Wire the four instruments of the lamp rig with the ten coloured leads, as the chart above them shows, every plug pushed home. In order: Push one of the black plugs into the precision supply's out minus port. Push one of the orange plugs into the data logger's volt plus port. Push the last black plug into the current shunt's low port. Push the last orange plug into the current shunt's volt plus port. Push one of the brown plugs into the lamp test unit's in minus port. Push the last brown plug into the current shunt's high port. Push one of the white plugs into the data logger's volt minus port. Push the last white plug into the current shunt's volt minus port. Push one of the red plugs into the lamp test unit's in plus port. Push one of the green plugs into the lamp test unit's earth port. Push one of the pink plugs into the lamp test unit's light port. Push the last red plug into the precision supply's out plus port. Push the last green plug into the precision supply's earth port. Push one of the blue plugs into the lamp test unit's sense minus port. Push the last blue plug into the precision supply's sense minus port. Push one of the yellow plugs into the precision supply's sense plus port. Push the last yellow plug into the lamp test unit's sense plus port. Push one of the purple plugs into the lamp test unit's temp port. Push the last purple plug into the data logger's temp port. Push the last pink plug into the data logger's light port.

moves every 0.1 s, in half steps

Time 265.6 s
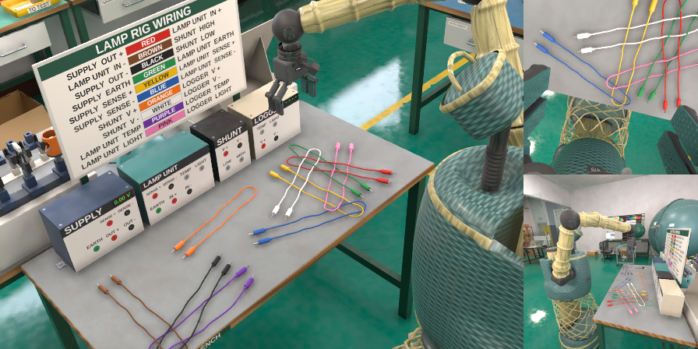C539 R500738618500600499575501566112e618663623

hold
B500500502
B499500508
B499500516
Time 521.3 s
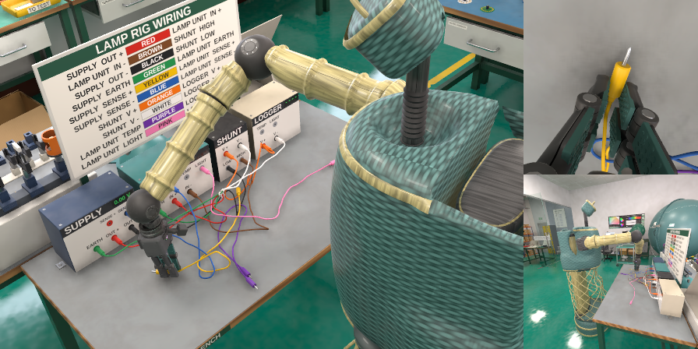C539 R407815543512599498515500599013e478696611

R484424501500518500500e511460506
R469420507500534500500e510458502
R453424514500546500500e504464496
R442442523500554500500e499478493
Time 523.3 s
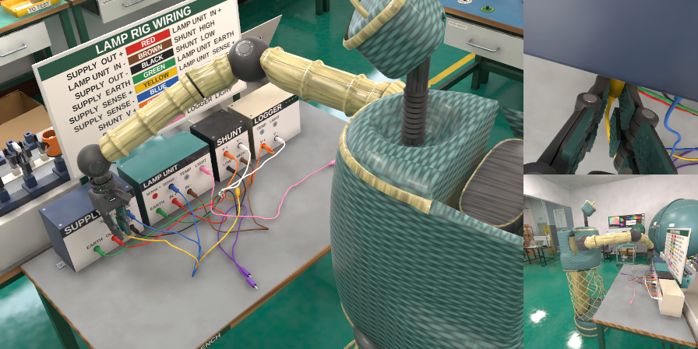C539 R373797565509599491574500568013e474696605

R487500515
R484498515
R485500516
R484500518
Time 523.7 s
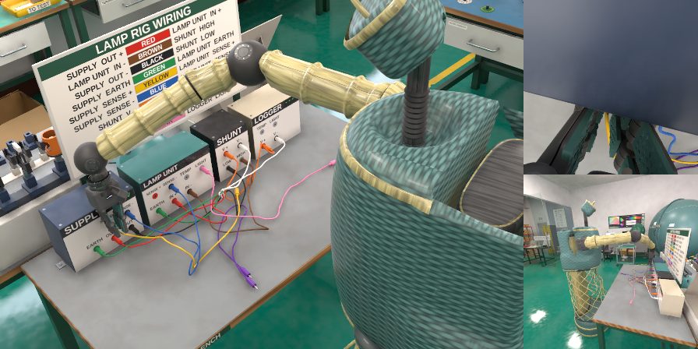C539 R371797568509599491574499568013e473698604

R487500515
R488500514
R493500507
R496500504
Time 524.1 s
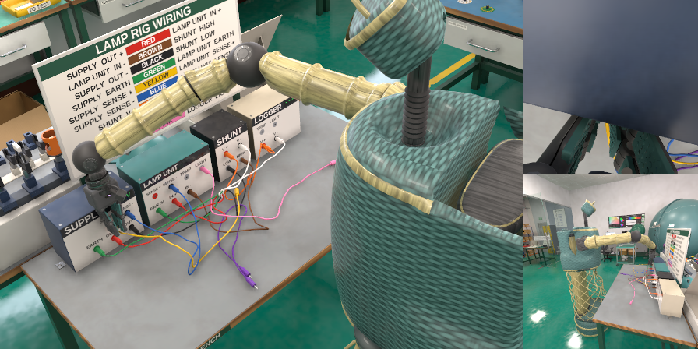C539 R370797569509599491574499567013e473698603

R497500503
hold
hold
R500500500
R501500499
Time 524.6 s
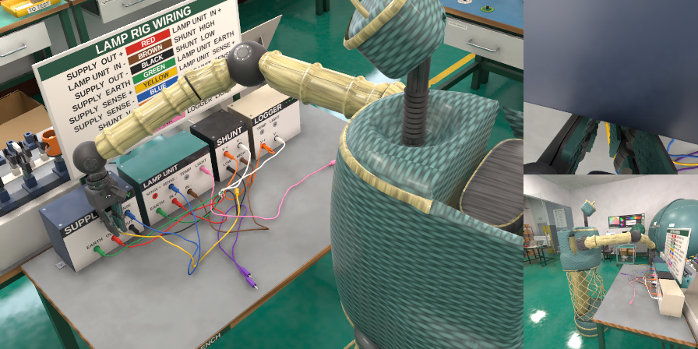C539 R370797569509599491574500568013e473698604

hold
hold
R501500499500500500511
hold
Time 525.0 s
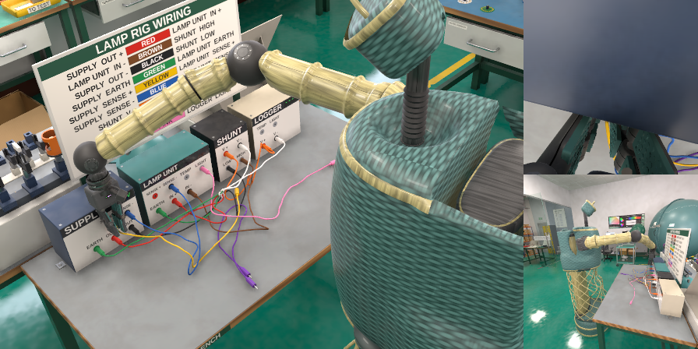C539 R370797569508599491574500568019e473697604

hold
hold
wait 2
R506478500
R515458502500502500500e518472519
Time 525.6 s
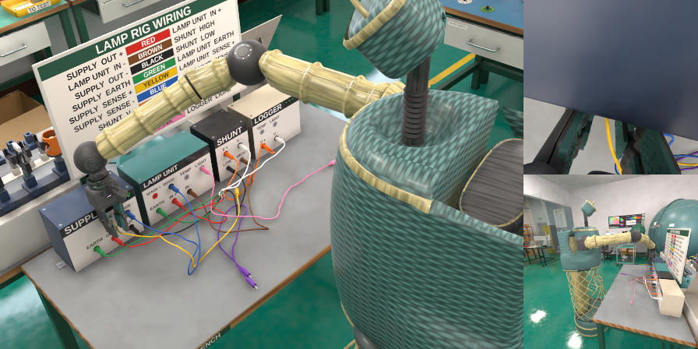C539 R370796568508599491574500568024e474696604

R538446511500508500500e535456538
R563454524499514499516e554448556
R588470539499520499500e568450571
R604490545499522499500e580456578
